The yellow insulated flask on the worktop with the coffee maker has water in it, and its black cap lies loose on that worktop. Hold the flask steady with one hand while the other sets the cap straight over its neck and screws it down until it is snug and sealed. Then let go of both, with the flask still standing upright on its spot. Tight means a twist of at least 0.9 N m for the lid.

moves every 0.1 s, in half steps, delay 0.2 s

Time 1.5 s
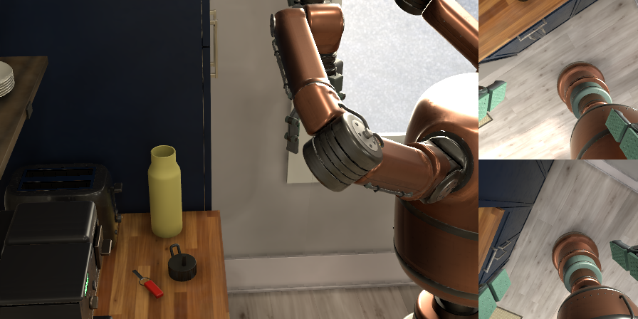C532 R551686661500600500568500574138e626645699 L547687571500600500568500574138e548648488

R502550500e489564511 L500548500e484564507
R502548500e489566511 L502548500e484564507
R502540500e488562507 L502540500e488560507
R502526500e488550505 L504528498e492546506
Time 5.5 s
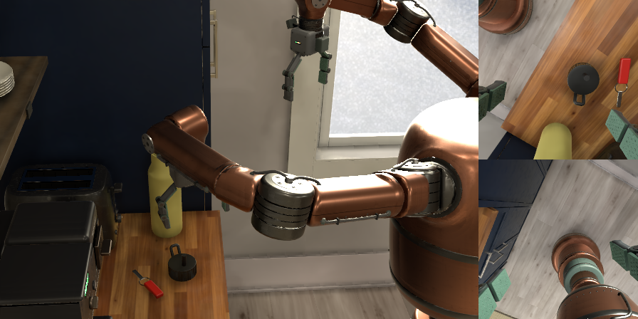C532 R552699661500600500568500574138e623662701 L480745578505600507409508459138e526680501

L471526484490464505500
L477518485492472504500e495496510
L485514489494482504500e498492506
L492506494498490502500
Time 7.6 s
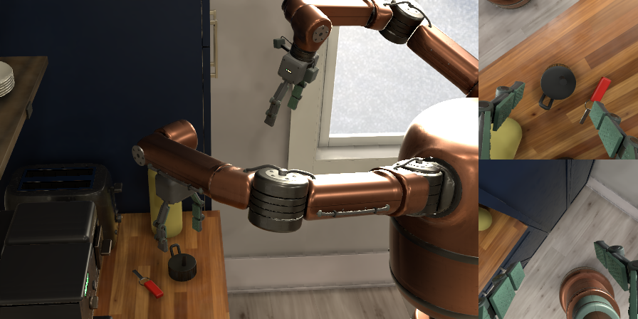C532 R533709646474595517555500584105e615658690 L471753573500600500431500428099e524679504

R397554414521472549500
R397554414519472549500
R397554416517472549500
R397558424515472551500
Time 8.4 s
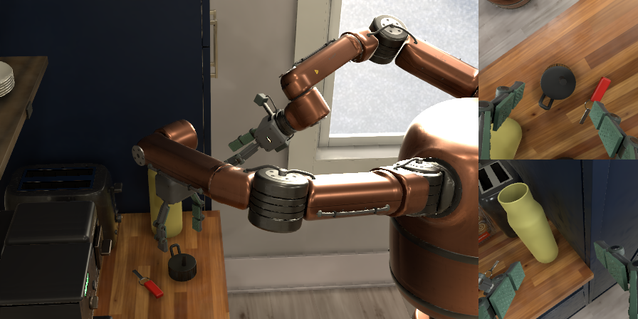C532 R496729617422559520524499597105e599669669 L471753573500600500431500428099e524679504

R430566496504482534500
R448548501502486526500
R466534504501490518500
R482518505
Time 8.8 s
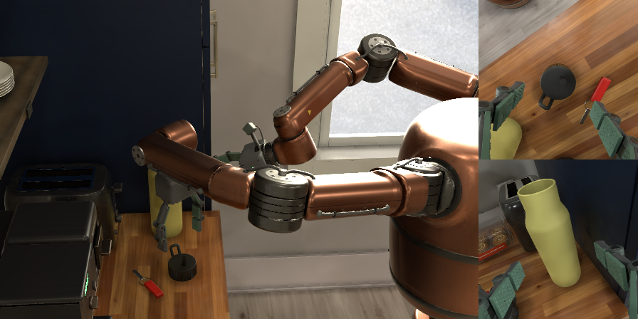C532 R481741615409540512513499599105e595680666 L471754573500600500431500428099e524679504

R492508502
hold
R500498500
hold
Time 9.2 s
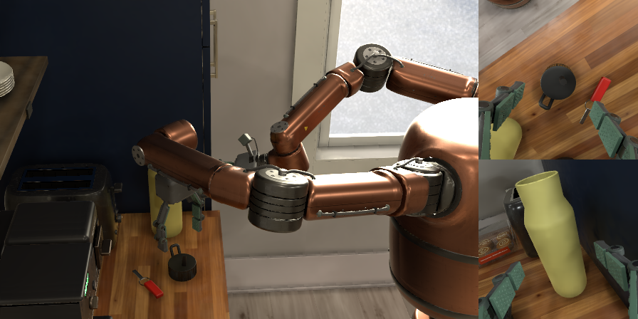C532 R478744615407535509510500600105e594683666 L471753573500600500431500428099e524679504

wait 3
R502498502 L502498502
hold
hold
R496500502 L502504502
R490502503 L502512500
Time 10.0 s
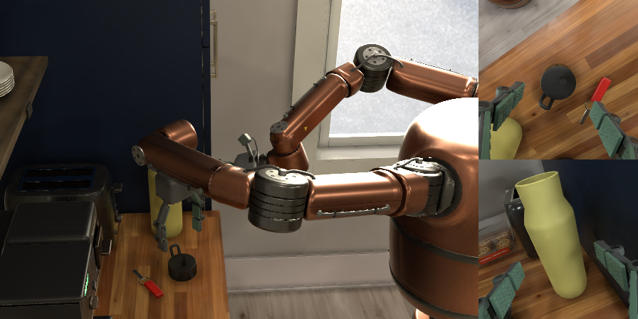C532 R478744615407535509510500600105e595683666 L471753573500600500431500428099e524679504

R478506503 L502526500
R468510502500500502500 L502538500
R456514505 L502552500
R448518505 L502564500
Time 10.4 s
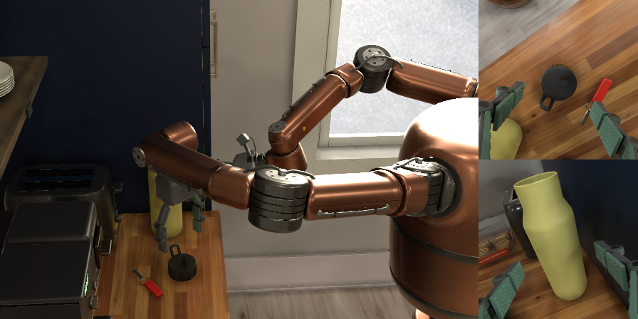C532 R476745616407535509510500600105e594685665 L472756573500600500431500428099e524680504

R442522505 L502570500
R440520506 L502570500
R446518505 L502562500500500500500
R454514505 L502554500
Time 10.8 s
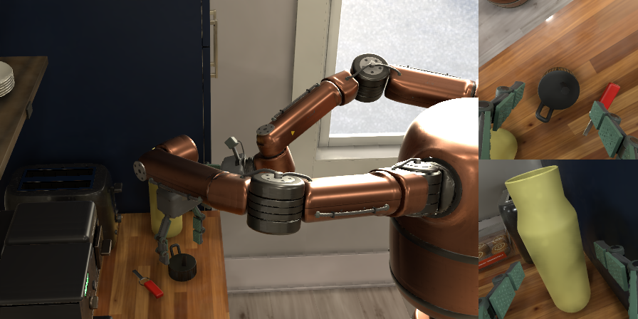C532 R466748616406534509510500600105e591691659 L472767573500600500431500428099e523683505

R468512504 L502540500
R478508503 L502526500
L500514500
hold
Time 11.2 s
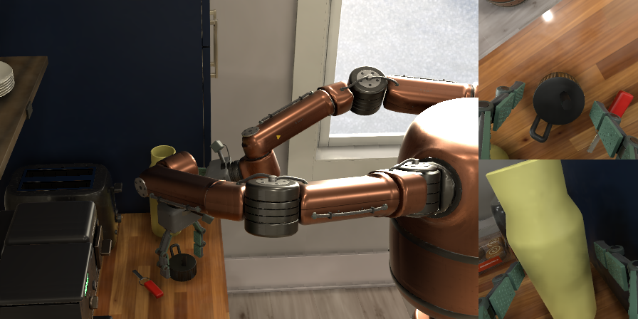C532 R459751617406534509510500600105e590696653 L472776573500600500431500428099e521685506

hold
hold
R500498500500500500460 L502498500500500500460
L502498500500500500460
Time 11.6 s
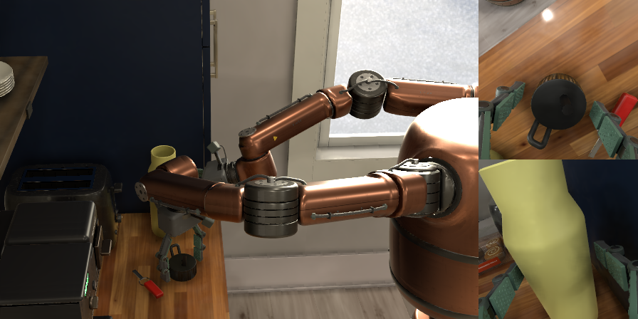C532 R458751617406534509510500600105e590696653 L472777573500600500431500428099e521685506

L502498500500500500460
L502498500500500500460
L500498502500500500467
hold
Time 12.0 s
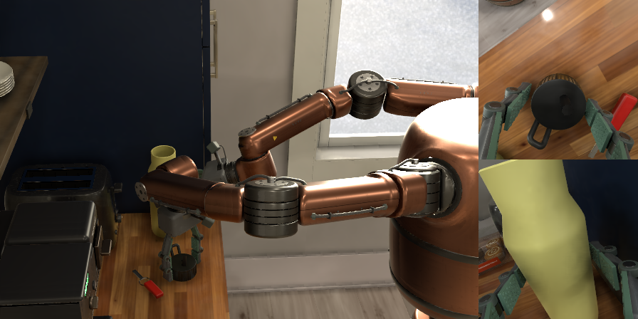C532 R458751617406534509510500600088e590696652 L472777573500600500431500428078e521685506

R502500502
hold
L502498500
hold
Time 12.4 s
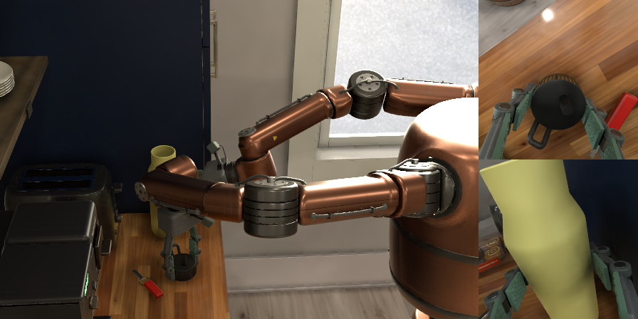C532 R458751617406534509510500600080e590696652 L472777573500600500431500428068e521685506

hold
L502490500
L500478500500498500500
L498458500500494500500
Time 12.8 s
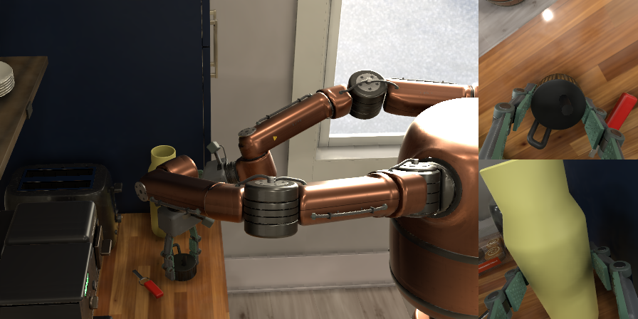C532 R458751617406534509510500600080e590696652 L472777573500600500431500428068e521685506

L496442500500488500500
L492428500500478500500
R502500500 L486420501500466500500
R504500496 L480420501500452500500
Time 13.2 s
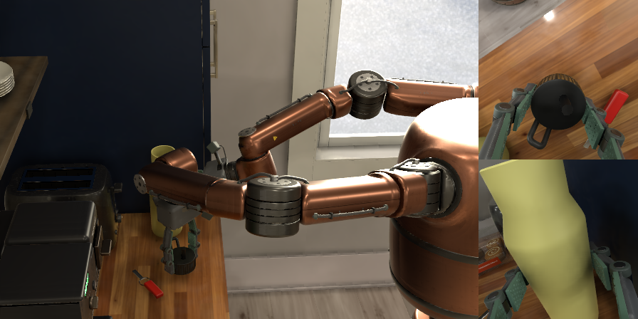C532 R458751617406534509510500600080e590696652 L471768573500600500435500424068e523683505

R505500490 L476426501500442500500e499480512
R509500483 L474432502498434500500
R513500475498500500500 L472436502498430500500
R516500467 L470436502498426500500
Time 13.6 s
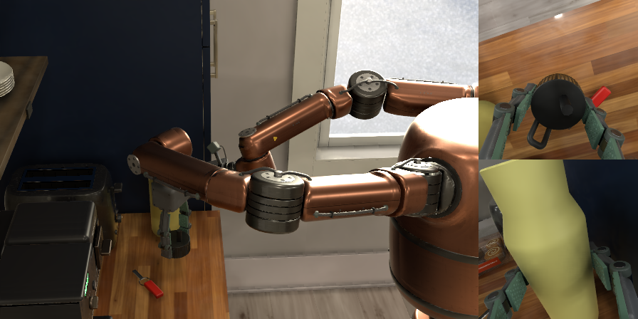C532 R458751617406533510510499599080e590696652 L468757573500600501457501410068e523681506

R514500463 L470438500500426500500
R512500467 L472438502500426500500
R510500471 L472438502500428500500
R509500479 L472438502500426500500
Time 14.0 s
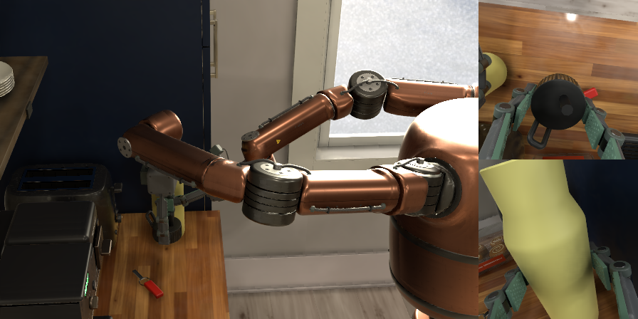C532 R460751612406534510510500599080e590696650 L462745573500600500504500400068e521679509

R507500486 L470438502500426500500
L470438502498426500500
L470438500498428500500
L472438502498428500500
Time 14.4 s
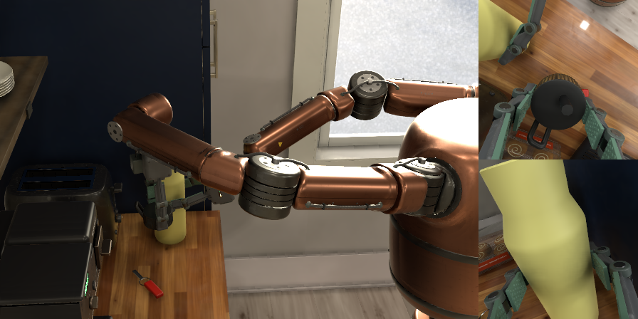C532 R461751610406534510510500600080e590695649 L458736573500600501540500409068e520677512

L472438502500428502500
L472440508500428502500e490478539
L473442518500428502500
L474446538500432500500
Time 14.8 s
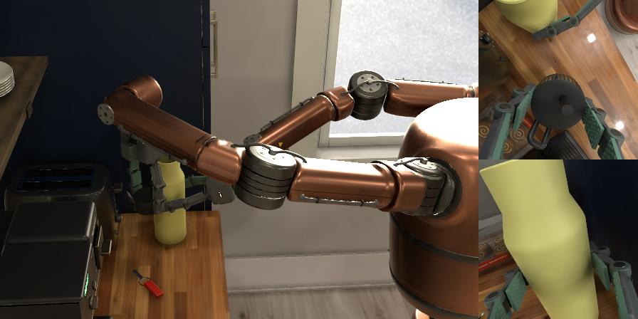C532 R461751610406534510510499599080e590695649 L452725573500600500578500437068e518675519

L476450562498436500500
L477458587498442500500
L478462611498446500500
L479466625500450502500
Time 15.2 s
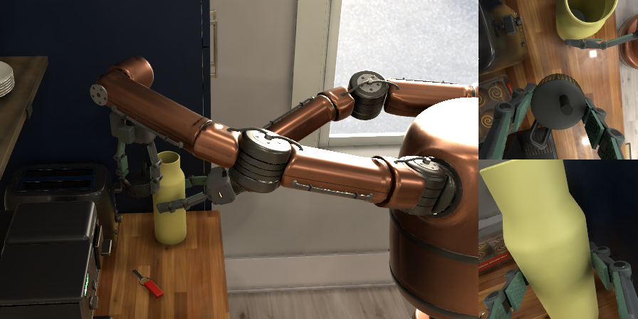C532 R461751609406534510510500599080e590695649 L448716582501600500596499471068e515671532

L482468629500452502500
L483472617500458502500
L486476599500466502500
L490484571500474502500
